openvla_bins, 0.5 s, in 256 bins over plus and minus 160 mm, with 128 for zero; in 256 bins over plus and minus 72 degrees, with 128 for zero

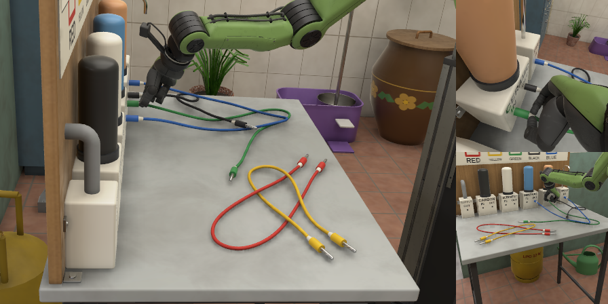R -193 -97 1373, -46 88 12, -10 -19 98, 0, tips 17 36 106, 19 54 108, 6 44 65, -10 42 58. Base. Camera 1317, 9 -91 -41

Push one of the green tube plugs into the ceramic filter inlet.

133 116 125 130 128 129 34 127 120 129 126 137 129 128 128 134 128 128 131 128 128 128
